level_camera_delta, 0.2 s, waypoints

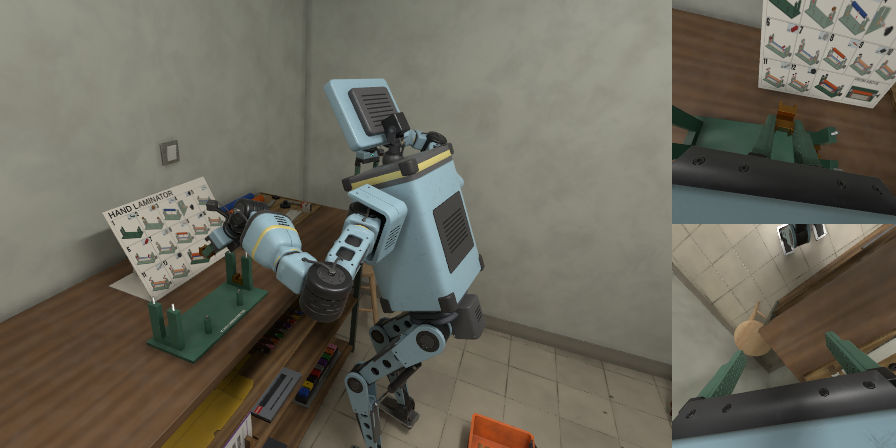R 162 498 1652, -1 100 0, -70 -1 -72, 110. L -327 528 958, -64 71 31, 45 0 90, 24. Base. Camera 719, 2 41 91, 100 -5 0

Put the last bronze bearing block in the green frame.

R500500500 L500500500500500500476 B494533508
